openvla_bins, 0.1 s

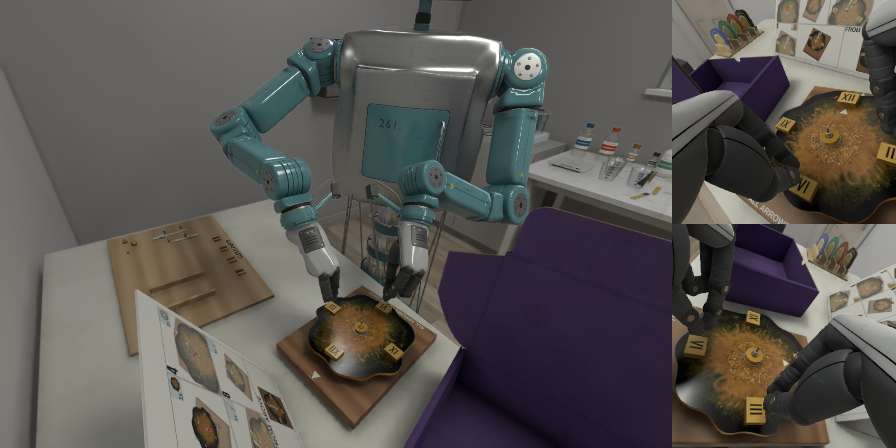R -8 127 574, 16 82 55, 31 49 -82, 0, tips 14 38 125, 17 49 125, 6 44 71. L 96 128 585, -37 83 41, -19 -50 85, 0, tips 13 -42 123, 17 -53 125, 6 -44 68. Base. Camera 1288, 5 -86 -50

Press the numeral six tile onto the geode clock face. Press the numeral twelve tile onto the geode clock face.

129 130 124 125 114 129 0 128 127 127 128 128 128 128 128 128 129 132 130 128 124 128 1 128 128 128 128 128 128 128 128 128 128 128 128
